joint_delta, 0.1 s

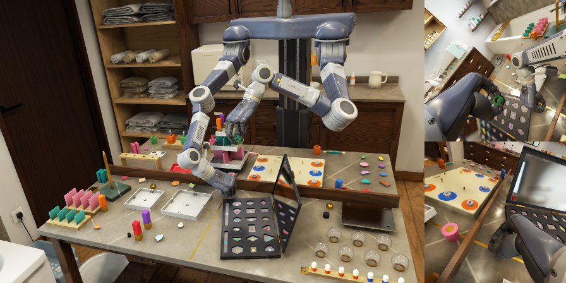R joints 4 62 -94 16 124 -83 -91, 488 -70 15, -37 -6 -93, -17 98 0, 2, tips 16 35 125, 16 60 126, 6 44 68, -10 41 60, -21 40 55. L joints 17 59 -62 98 32 -89 39, 523 0 274, 4 -1 -100, -94 34 -5, 17, tips 15 -29 124, 24 -61 125, 6 -61 125, -10 -43 56, -22 -42 51. Torso joints 716. Base. Camera 1480 515 752, -77 -50 -40, -51 86 -9

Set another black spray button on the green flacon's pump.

R500500500499500500500504t500497500i500503500m500500499r500500500l500500500 L500500500500500500500485t502483495i498510497m500506498r500500500l500500500
